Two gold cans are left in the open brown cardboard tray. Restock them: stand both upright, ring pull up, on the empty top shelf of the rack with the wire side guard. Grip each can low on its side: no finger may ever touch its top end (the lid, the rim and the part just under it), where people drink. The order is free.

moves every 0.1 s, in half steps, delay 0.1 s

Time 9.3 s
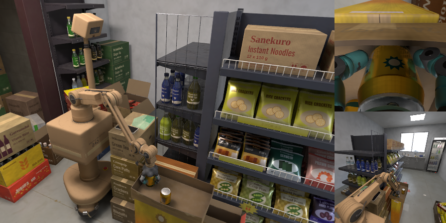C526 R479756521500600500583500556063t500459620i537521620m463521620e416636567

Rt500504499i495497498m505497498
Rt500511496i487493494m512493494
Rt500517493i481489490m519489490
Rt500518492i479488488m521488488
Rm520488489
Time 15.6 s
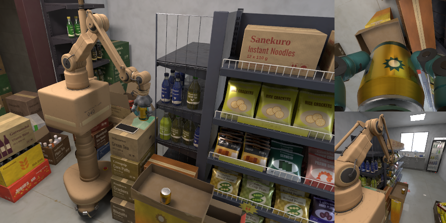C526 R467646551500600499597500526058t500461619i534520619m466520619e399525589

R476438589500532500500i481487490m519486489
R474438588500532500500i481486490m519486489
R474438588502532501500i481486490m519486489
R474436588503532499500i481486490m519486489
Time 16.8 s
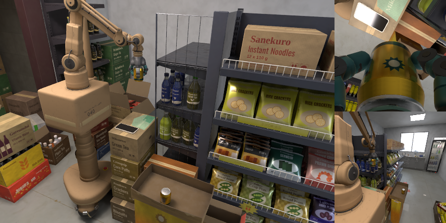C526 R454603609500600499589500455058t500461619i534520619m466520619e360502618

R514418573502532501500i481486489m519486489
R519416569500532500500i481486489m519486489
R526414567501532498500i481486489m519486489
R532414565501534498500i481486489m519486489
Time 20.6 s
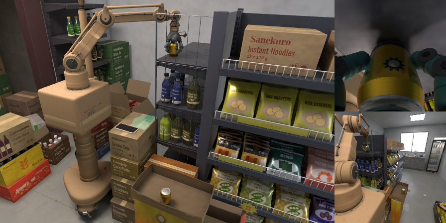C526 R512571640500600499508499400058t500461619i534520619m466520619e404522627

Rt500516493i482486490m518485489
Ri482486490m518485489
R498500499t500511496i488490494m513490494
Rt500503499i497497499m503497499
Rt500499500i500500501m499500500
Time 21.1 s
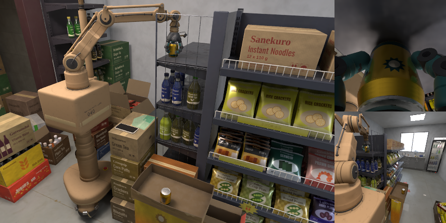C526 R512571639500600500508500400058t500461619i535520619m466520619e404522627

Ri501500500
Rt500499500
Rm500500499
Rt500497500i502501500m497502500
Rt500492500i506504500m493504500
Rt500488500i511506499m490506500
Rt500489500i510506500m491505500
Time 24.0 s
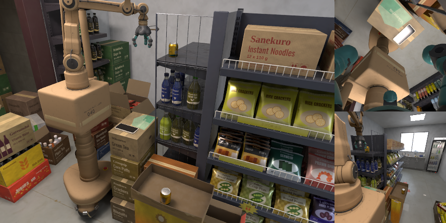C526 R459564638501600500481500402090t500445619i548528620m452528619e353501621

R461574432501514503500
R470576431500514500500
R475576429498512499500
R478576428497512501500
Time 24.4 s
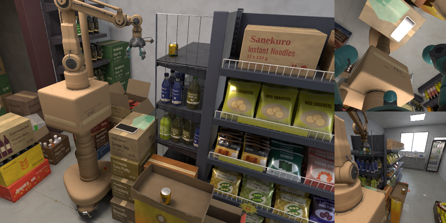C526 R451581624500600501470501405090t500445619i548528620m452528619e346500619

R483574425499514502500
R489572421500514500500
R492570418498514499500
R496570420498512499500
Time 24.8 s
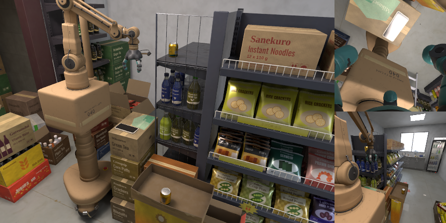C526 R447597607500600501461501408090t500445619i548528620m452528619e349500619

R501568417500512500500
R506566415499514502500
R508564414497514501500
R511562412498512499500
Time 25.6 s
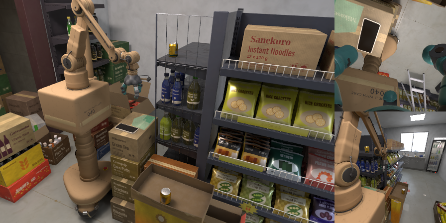C526 R450626569500600500444500417090t500445619i548528620m452528619e376507605

R515560412497512501500
R515560414497512501500
R513562413498512499500
R513562413498512499500
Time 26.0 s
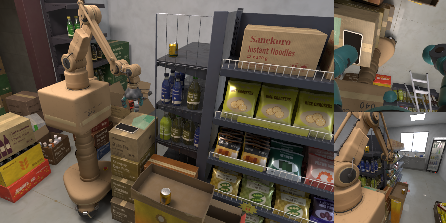C526 R454640550500600500436500423090t500445619i548528620m452528619e389517592

R513560413500514500500
R515560414500514500500
R514558416498512499500
R512556421498510499500
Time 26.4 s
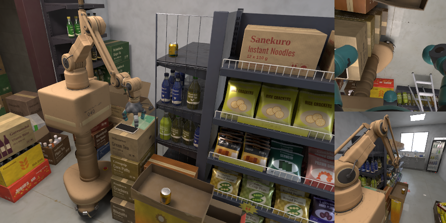C526 R457654531500600500428500430090t500445619i548528620m452528619e398529579

R511550429500510500500
R510542438500510500500
R507536447498508499500
R504528459498506499500
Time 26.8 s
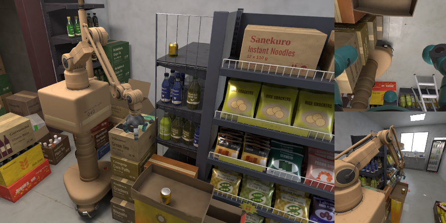C526 R459664516499600501423500436090t500445619i548528620m452528619e402542568

R502514477
R500504494
hold
hold
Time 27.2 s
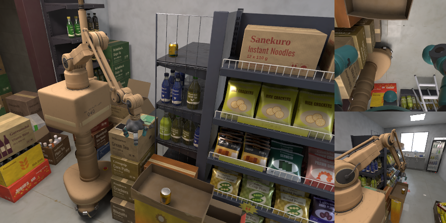C526 R460667512500600500422500437090t500445619i548528620m452528619e403547565

hold
R500504500e499506502
R500512500e499514502
R500520500e500522500
R500528500e500528500
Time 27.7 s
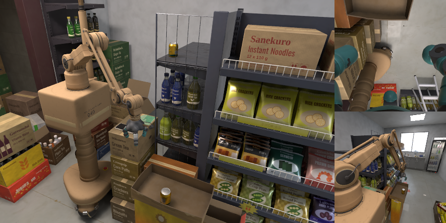C526 R460669512500600500422500437090t500445619i548528620m452528619e403549565

R500536500e500536500
R500542500e501542498
R499548502e501546498
R499546502e501544498
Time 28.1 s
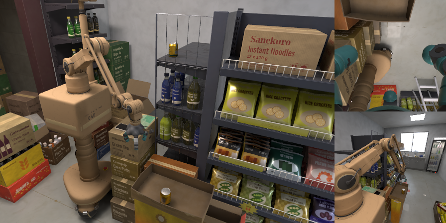C526 R460677512500600500422500437090t500445619i548528620m452528619e403557565

R500540500e500540500
R500536500e500536500
R500530500e497532501
R500530500e497532501
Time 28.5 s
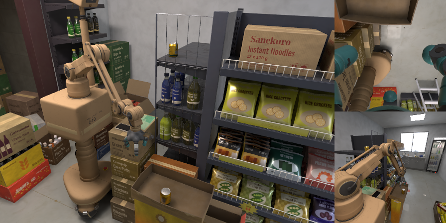C526 R460686512500600500422500437090t500445619i548528620m452528619e404565565

R498534499e497534501
R498532499e500532500
R500530500e497532501
R499532502e499534502
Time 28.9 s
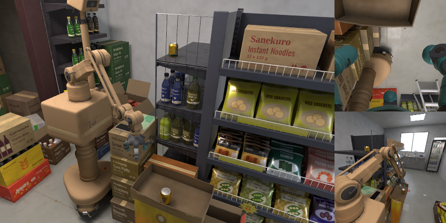C526 R460693512500600500422500437090t500445619i548528620m452528619e404573564

R499536502e499536502
R500534500e499534502
R500530500e500532500
R500532500e497534501
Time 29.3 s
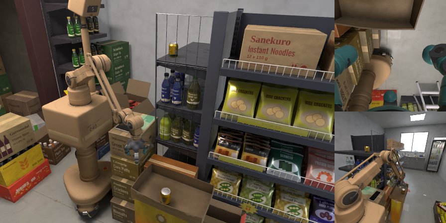C526 R460701512500600500422500437090t500445619i548528620m452528619e404580565

R500536500e499538502
R500536500e500538500
R500540500e500540500
R498536499e500536500
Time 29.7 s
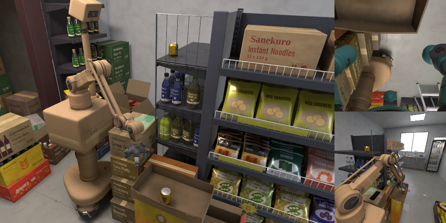C526 R460708512500600500422500437090t500445619i548528620m452528619e403588565

R498534499e500534500
R499534502e499534502
R499530502e499532502
R500532500e497534501
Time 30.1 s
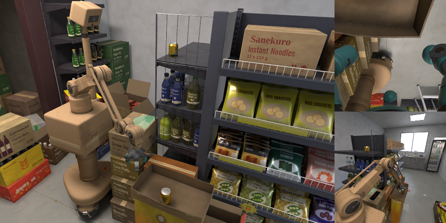C526 R460716512500600500422500437090t500445619i548528620m452528619e404596565

R500536500e500538500
R500538500e500538500
R500534500e500536500
R500536500e500538500
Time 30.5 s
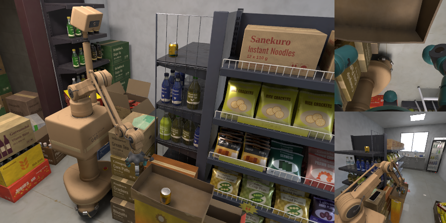C526 R460724512500600500422500437090t500445619i548528620m452528619e404604565

R500538500e500540500
R500538500e500540500
R500534500e497538501
R500528500e497532503
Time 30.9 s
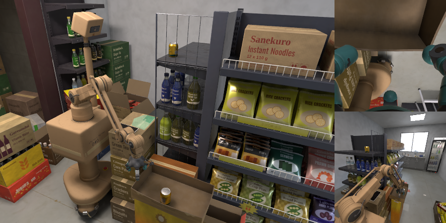C526 R460732512500600500422500437090t500445619i548528620m452528619e403612565

R498520499e497522501
R497510501e497510501
hold
hold
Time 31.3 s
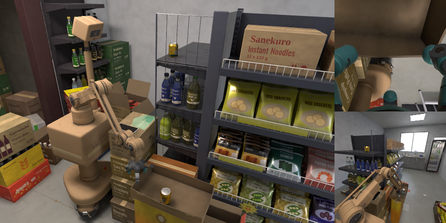C526 R460737512500600500422500437090t500445619i548528620m452528619e403617565

hold
hold
R500524500t500503500i497498500m503498500
R500550500t500505500i496497500m505497500
R503562499t500505500
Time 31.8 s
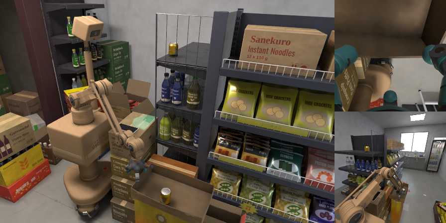C526 R459739512500600500422500437089t500445619i548527620m453527619e404618565

R500560500t500505500i496497500m504497500
R497554501t500505500i496498500m504498500
R495546502t500505500i496498500m504498500
R487528506t500502500
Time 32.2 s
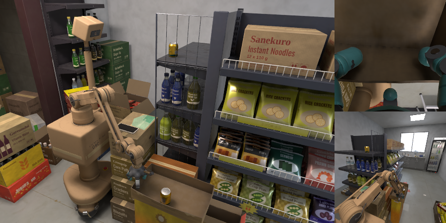C526 R460752512500600500422500437077t500451619i543525620m458524619e407628562

R479512509t500507499i490494498m510494498
R474500512t500501500i498499500m501499500
R472494513t500505499i494497499m506497499
R470492512t500499501i502501501m497502501
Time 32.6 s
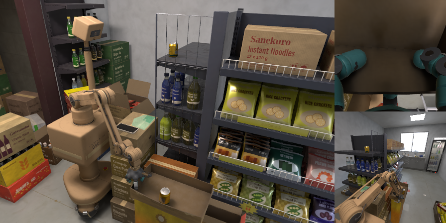C526 R456756514500600500422500437065t500456619i537521619m464521619e407629561

R470492512t500498501i502501501
R474494512i504502501
R479496509
R490496505
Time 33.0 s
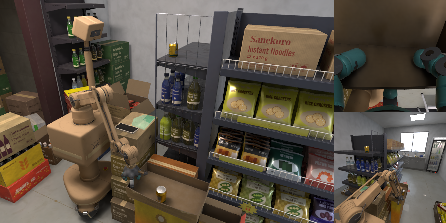C526 R450754516500600500422500437069t500454620i538522620m462522620e405625561

R495498502
Ri500500499
Rt500500499
R500494500t500499499i501500499m498501500
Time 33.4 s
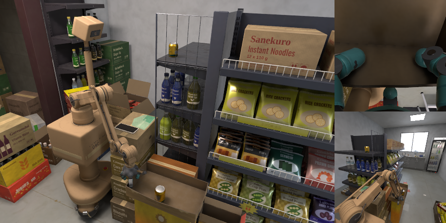C526 R448754517500600500422500437071t500454620i540523620m461523620e404624561

R505472498t500495499i504502500m495503500
R510448497t500491499i507504500m493504500
R513428494t500490500i509505500m491505500
R518416492501502498500t500492500i508505500m492505500
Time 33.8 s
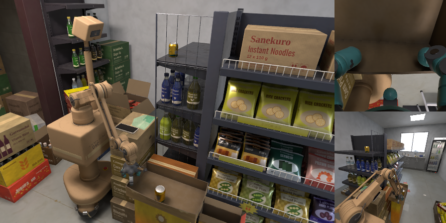C526 R450746517500600500422500437082t500447619i544525619m456525620e403620563

R529418485498510495500
R542428479495518492500
R549454476493524489500
R552480474492528486500
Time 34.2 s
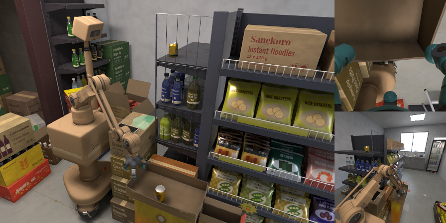C526 R457730513504600498417502445095t500442619i550529619m450529620e399610567

R552494474490530486500
R552498474490530486500
R552502474488530485500
R552502474488530487500
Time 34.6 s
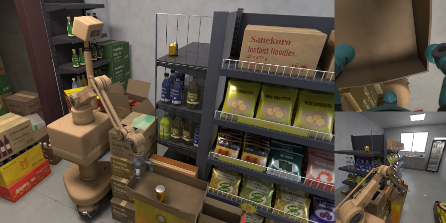C526 R468728507512599490407508464096t500441619i550529619m450529620e401612568

R552502474488530487500
R552502474487530489500
R552502474487530489500
R552502474484530490500
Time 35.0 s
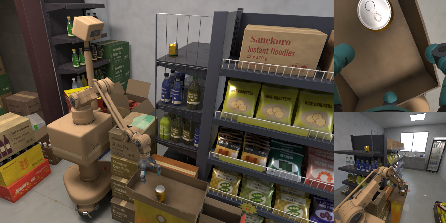C526 R480729502516596478402513485096t500441619i551529619m449529620e405617568

R552502474484530490500
R551502476484530492500
R547500477486528493500
R542500479487524495500
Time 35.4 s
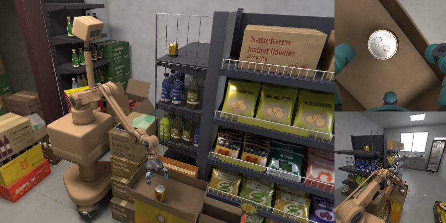C526 R491729496516592465402519506096t500441619i551529619m449529620e410623569

R524502487491514497500
hold
hold
R499522502
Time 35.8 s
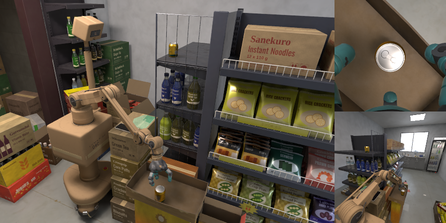C526 R495729494514590459403522514096t500441619i551529619m449529620e413628570

R499546504
R499560504
R497564501
R498564499
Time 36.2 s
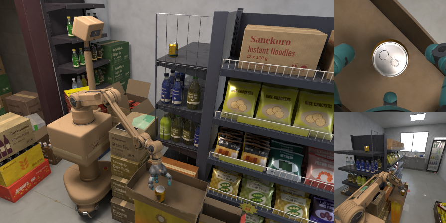C526 R495739494515590458403522513096t500441619i551529619m449529620e415634569

R500560500
R499550502
R499544502
R500536500
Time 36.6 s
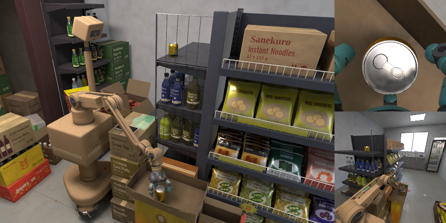C526 R495752494515590458403522513096t500441619i551529619m449529620e417644567

R500528500
R498514499
hold
hold
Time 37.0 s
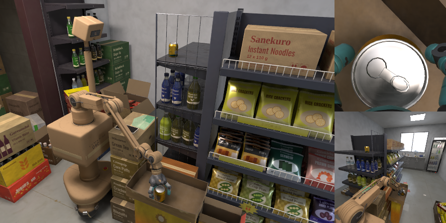C526 R495757494515590459403522513096t500441619i551529619m450529620e418649567

hold
Rt500504500i497498500m503498500
Rt500506500i495497500m504498500
Rm504498500
Rt500505500i495497500m504498500
Rt500505500i496497500m504498500
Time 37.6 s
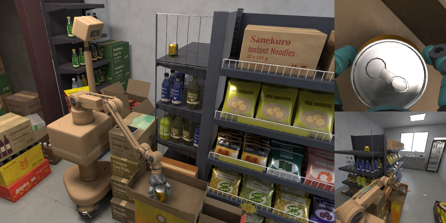C526 R495757494515590459403522513087t500447619i547527619m453527620e418649567

Rt500505500i496497500m504498500
Rt500505500i496498500m504498500
Rt500505500i496498500m504497500
Rt500500501i496498500m504497500
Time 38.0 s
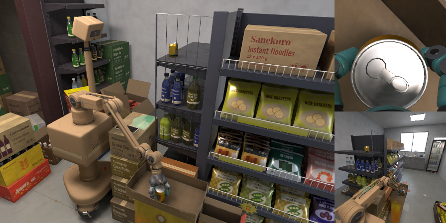C526 R495757494515590459403522513077t500452619i542524619m457525620e418649567

Rt500499500i496498500m504497500
Ri501500500m505497500
Ri501500500
Rm505497500
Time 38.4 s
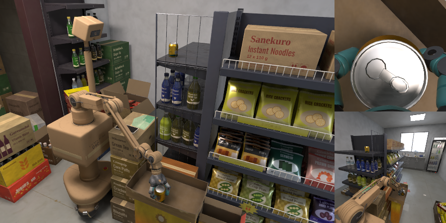C526 R495757494515590459403522513073t500451619i541523620m461522620e418649567

Rm505497500
Rm505497500
Rm505497500
Rm505497500
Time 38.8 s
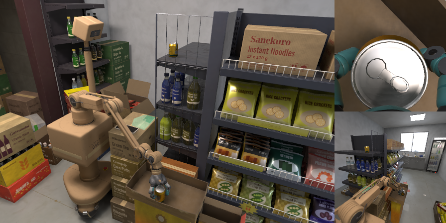C526 R495757494515590459403522513069t500451619i541524620m467519620e418649567

Rm505497500
Rm505497500
Rm505497500
Rm505497500
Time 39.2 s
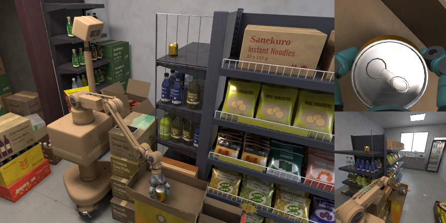C526 R495757494515590459403522513065t500451619i541524620m472516620e418649567

Rm502499499
Rt500507499i491495498m508495495
Rt500513497i483490495m515491490
Rt500517495i478487491m519489486
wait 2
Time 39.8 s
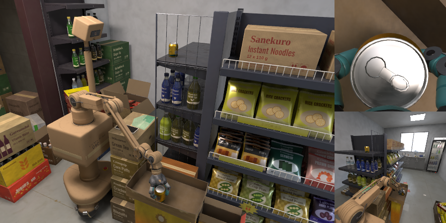C526 R495757494515590459403522513058t500454619i539522619m476514619e418649567

R500500500m516491488
Rm515491489
hold
hold
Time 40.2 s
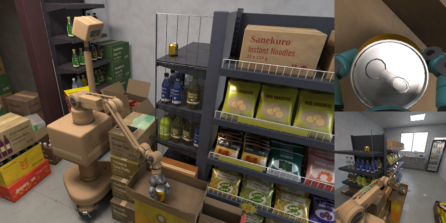C526 R495757494514590459403522513057t500454619i539522619m478513618e418649567

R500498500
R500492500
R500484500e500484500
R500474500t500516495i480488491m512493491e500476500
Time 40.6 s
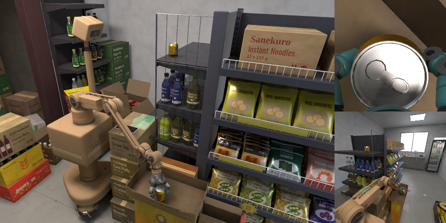C526 R495756494514590459403522513056t500454619i539522619m479512617e418648567

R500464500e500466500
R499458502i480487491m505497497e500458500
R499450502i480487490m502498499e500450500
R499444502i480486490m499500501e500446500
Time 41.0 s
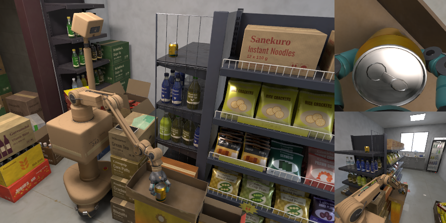C526 R495749494514590459403522513050t500454619i538522619m486508613e418642567

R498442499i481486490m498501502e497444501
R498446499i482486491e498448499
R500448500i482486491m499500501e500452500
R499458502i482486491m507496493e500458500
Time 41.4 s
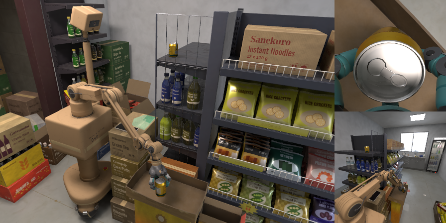C526 R495738494515590459403522513051t500454619i538522619m485509614e418630567

R499460502i482486491e500460500
R500456500i482486491m505497495e500456500
R500452500i482486491m504498497e500454500
R499452502i482485491e500454500
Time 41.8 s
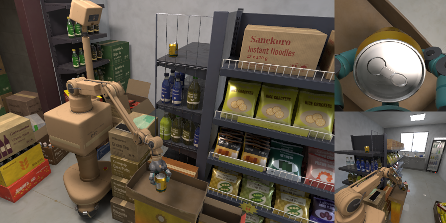C526 R495729494515590459403522513050t500454619i538522619m486508612e418621567

R497458501i482485491e499458502
R498462499i482485491e500462500
R500456500i482485491m503498498e500458500
R499456502i482485491e499456502
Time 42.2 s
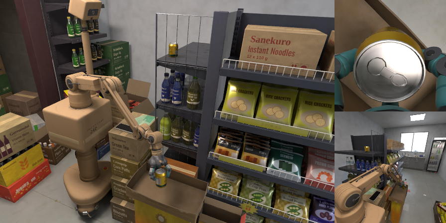C526 R495720494514590459403522513050t500454619i538522619m486508612e418612567

R499452502i482485491e500454500
R500454500i482485491e500456500
R500458500i482485491e500460500
R500458500i482485491e500458500
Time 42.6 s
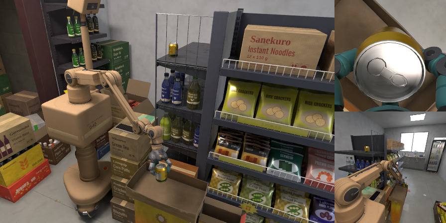C526 R495710494515590459403522513050t500454619i538522619m486508613e418603567

R497452501i482485491e498452499
R497452501i482485491e500452500
R499454502i482485491m502498498e500456500
R500456500i482485491e500458500
